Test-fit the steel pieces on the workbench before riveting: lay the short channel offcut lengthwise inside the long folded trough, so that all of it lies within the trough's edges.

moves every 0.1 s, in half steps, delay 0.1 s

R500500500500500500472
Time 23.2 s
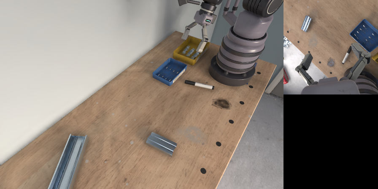C550 R542584375469593478473513595092

R483506493
R456514480503500501500
R432522471503500503500
R418526465502500506500
R410528461502502508500
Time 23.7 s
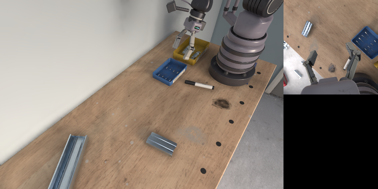C550 R531588370467592480473512596068

R410530461503502510500
R410530461501502510500
R408530462502502512500
R410530461500502513500
R408532460500502513500
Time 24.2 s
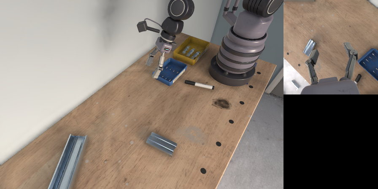C550 R504598358458589482474507596064

R410532459500502515500
R412532461500502515500
R410534461498504515500
R411536463499504517500
R410538461499504517500
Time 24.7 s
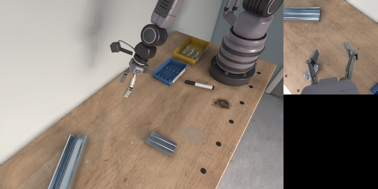C550 R482607349447583483476504597064

R412538461499504517500
R413540462500504519500
R415544462500504519500
R417546463498506520500
R420544466498506521500
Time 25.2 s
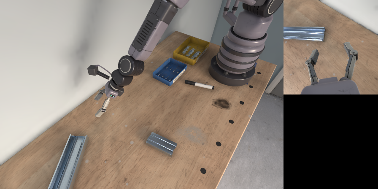C550 R456621337432572485480501598064

R428544470500506519500
R437542472499508517500
R449536476497506516500
R464526484498504513500
R476518489499504509500
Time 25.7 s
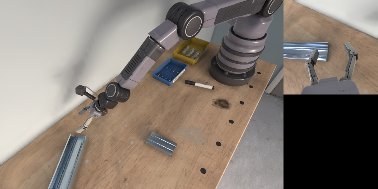C550 R441631331422561488485500599064

R485512492498502507500
R491508497
hold
R500500500
hold
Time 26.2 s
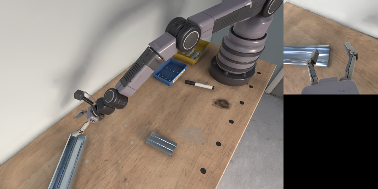C550 R438634330419558489486500599064

hold
R501512497
R503532495
R503542495
R503540497
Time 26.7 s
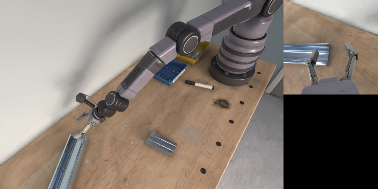C550 R439639329419558489486500599064

R506530498
R508520500500502500500
R515510500500504500500
R525504499499506498500
R534500496500510494500
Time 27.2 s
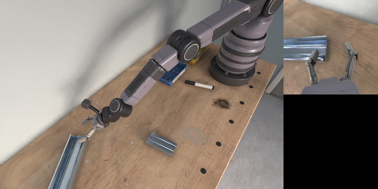C550 R442644329419558491489500599064

R544500494500514492500
R550502493500516492500
R554502491501518491500
R553502490501518491500
R552502486500516492500
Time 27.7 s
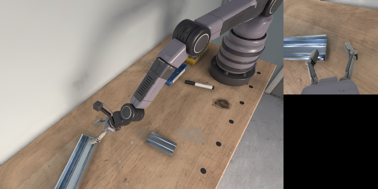C550 R456644326423564503504500600064

R542502487500514492500
R534502489500512494500
R527502492501508496500
R517500493499504496500
R510500497499502498500
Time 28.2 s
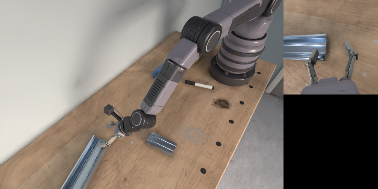C550 R465644324428568510514500599064

hold
hold
R500498500
R504480499500502500500
R511460496500506500500
R541452489500510500500
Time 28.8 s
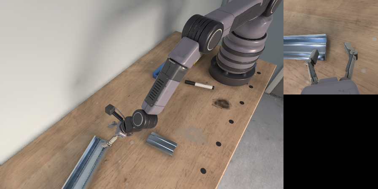C550 R466641324428568511515500599064

R570454484500516500500
R584462480500518500500
R590472478500516500500
R592480479499514498500
R592484479499514498500
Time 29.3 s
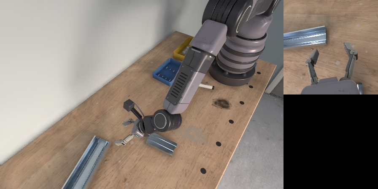C550 R486631319430568521529500596064

R593490477500514500500
R595496476500514500500
R594500479501514497500
R592504479501514497500
R578508482500512500500
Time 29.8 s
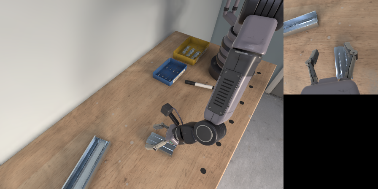C550 R512629313433568530541500591064

R562510485500512500500
R543508491500510500500
R527506494500506500500
R513506496
hold
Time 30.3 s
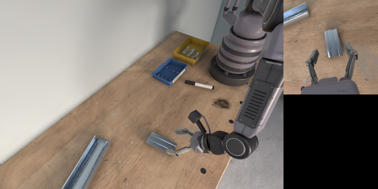C550 R526631310436568536549500587064

hold
hold
R499524503
R499546503
R501550502
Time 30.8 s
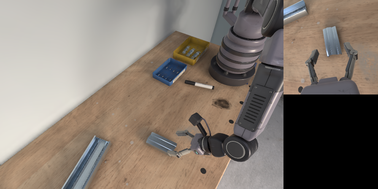C550 R526635311436568536549500587064

R501544502
R500534500
R500522500
R500510500
hold
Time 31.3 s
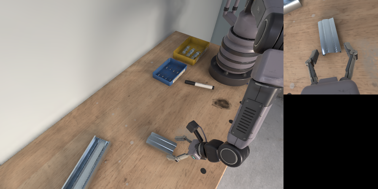C550 R526644311436568536549500587064

hold
R500500500500502500475
hold
hold
hold
hold
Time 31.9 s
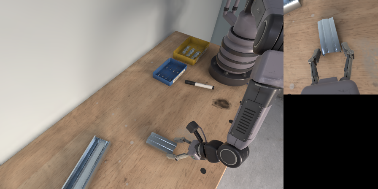C550 R526644311436568536549500587050

hold
hold
hold
hold
hold
R496484501499496498500
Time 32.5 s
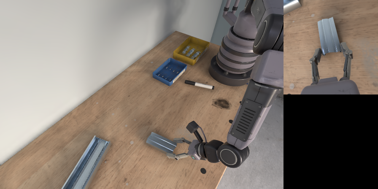C550 R526644311436568536549500587049

R494470500499492496500
R489466499498482494500
R485470500500472492500
R480474502498468488500
R475474501498466486500
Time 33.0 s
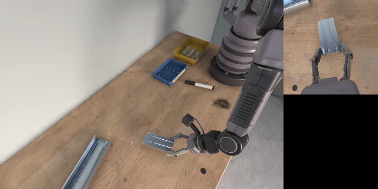C550 R522636311436573522531498595049

R471476503496468489500
R466478504496468489500
R459480504494468489500
R453480504493466490500
R449482505493466490500
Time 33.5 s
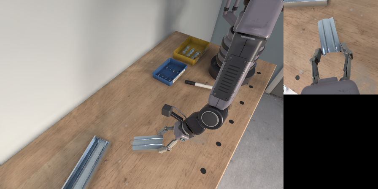C550 R512630312441581499500501600049

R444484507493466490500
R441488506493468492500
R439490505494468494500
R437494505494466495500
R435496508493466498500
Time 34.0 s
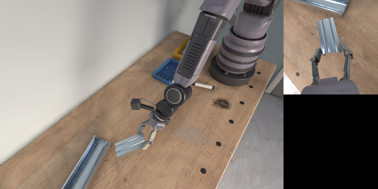C550 R496627313452585476468509594049

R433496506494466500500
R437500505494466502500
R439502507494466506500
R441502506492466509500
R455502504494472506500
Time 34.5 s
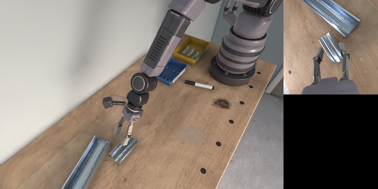C550 R478627315461581456439513578039

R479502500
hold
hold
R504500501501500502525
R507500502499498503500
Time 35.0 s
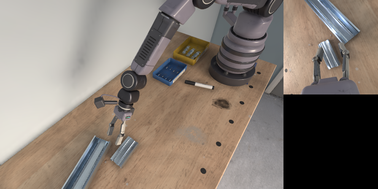C550 R476628315462580453434513574039

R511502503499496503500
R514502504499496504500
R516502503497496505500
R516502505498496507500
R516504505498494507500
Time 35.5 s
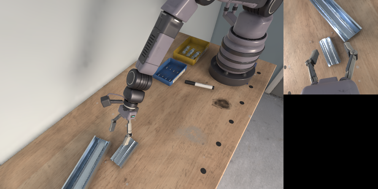C550 R479628316461578451432512572064

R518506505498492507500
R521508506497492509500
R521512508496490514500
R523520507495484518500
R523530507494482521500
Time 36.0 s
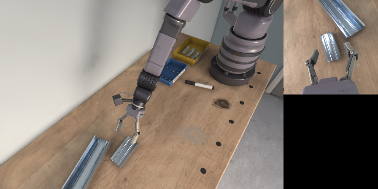C550 R486631318458571444423506564064

R519538507493486519500
R510540505493490513500
R505540503
R502536499501498502500
R501528497
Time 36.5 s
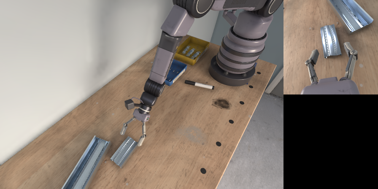C550 R489642319456564437418500558064

R502518499
R500510500
hold
R500500500
R500500500500500500475
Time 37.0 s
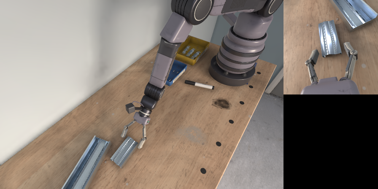C550 R489644319456565438418500558064

hold
hold
hold
hold
hold
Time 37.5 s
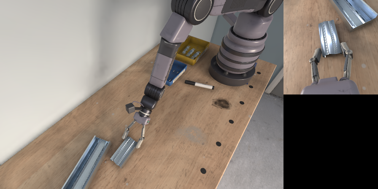C550 R489644319456565438418500558049

hold
hold
R496480499500498500500
R489462499500494500500
R474454498502492499500
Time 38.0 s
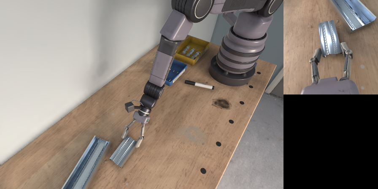C550 R488641319457564437418500557049

R456452495504488499500
R450462495503488497500
R453472496502492499500
R455482497502492499500
R455488495502492499500
